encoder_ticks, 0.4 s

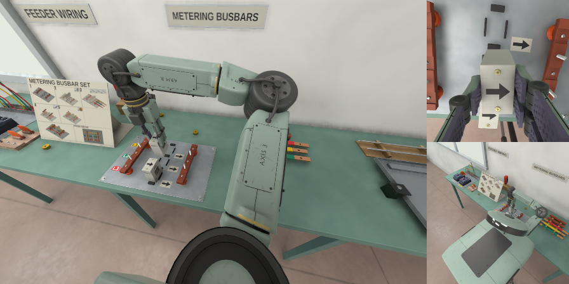R joints 13 114 -78 104 -66 98 87, 565 303 138, 4 -6 -100, 12 -99 6, 33. Torso joints 618. Base. Head 12 45. Camera 235 17 500, 69 15 -71, 21 -98 0
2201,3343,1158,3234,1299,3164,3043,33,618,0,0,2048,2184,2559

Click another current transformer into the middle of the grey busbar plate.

2188,3299,1129,3277,1258,3138,3151,20,617,0,0,2048,2184,2559
